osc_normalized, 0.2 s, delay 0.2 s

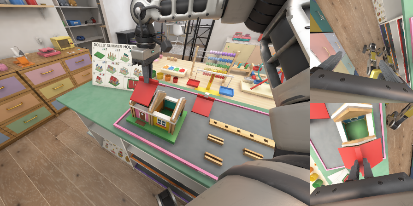R 476 -172 225, -1 0 -100, -59 81 0, 13. L 243 323 318, 0 0 -100, 0 -100 0, 110. Base. Head -25 42. Camera 116 -35 436, 67 -32 -67, -42 -91 0

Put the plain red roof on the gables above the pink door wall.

[0.000, 0.002, -0.004, 0.000, 0.000, 0.000, 0.99, 0.000, 0.000, 0.000, 0.000, 0.000, 0.000, -1.00, 0.000, 0.000, 0.000, 0.000, 0.000]
